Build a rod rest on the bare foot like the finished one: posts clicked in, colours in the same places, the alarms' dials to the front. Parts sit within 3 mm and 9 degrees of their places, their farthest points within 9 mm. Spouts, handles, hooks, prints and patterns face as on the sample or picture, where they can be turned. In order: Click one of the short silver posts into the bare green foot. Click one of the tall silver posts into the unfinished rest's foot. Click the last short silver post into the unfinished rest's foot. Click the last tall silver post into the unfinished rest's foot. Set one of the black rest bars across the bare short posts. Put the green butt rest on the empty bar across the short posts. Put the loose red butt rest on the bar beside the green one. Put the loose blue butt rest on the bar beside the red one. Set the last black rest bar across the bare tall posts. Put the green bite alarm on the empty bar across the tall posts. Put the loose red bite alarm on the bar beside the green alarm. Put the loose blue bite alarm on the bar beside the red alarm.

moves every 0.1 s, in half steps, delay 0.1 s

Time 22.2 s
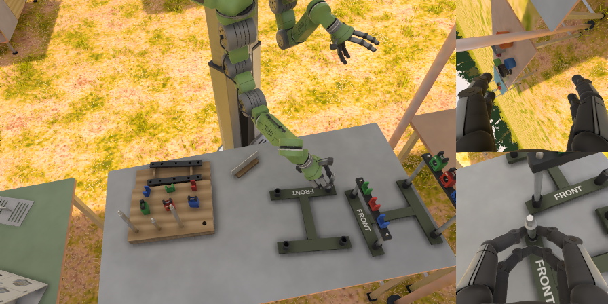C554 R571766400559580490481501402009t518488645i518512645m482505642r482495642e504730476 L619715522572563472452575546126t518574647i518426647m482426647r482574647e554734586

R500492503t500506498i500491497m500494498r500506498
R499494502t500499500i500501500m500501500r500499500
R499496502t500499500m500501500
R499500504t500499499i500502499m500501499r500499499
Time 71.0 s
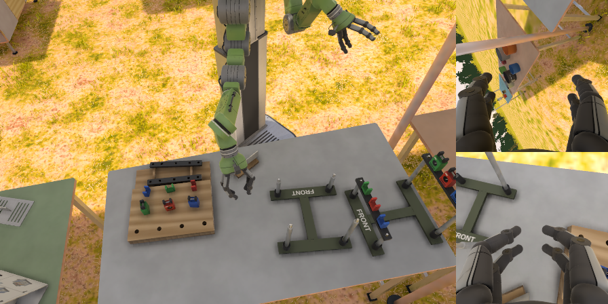C554 R489747381518584449405500467034t519475646i518525646m482525647r482475646e487708488 L620707528567563462459575552126t518574647i518426647m482426647r482574647e563726601

hold
hold
hold
hold
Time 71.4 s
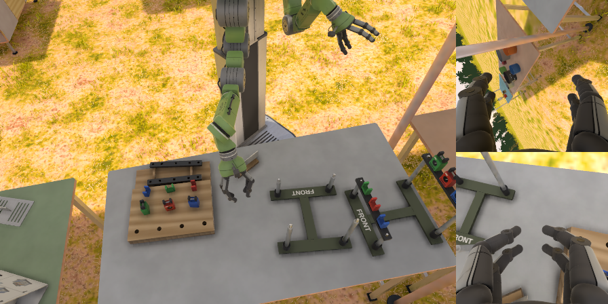C554 R488746381518584449405500467034t519475646i518525646m482525647r482475646e487708488 L619707529568563462459575551126t518574647i518426647m482426647r482574647e563726601

hold
hold
R478504516502494501500t500497500i500503500m500503500r500497500
R457506538506488502500
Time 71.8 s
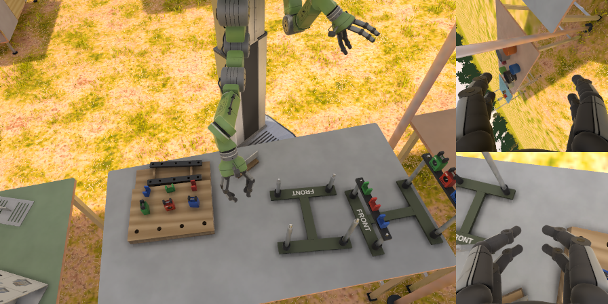C554 R489747381518584450405500467034t519475646i518525646m482525647r482475646e487708488 L619707528568563462459575552126t518574647i518426647m482426647r482574647e563726601

R438508553509478504500i500503500r500497500
R426512559511470506500
R424516558514466508500
R429514555516466509500
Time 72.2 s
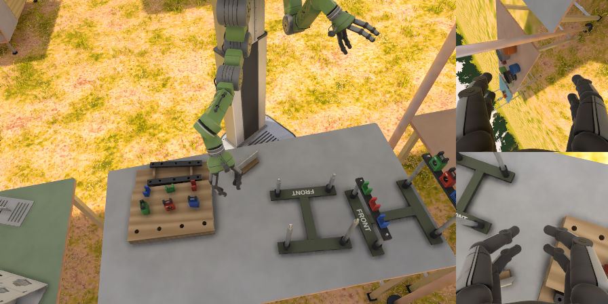C554 R477750390522588457411500454039t519472646i518528646m482528647r482472647e483708490 L619707528568563462459575551126t518574647i518426647m482426647r482574647e563726601

R436512552516466509500
R440512550513466510500
R443512550512466511500
R444512548513466512500
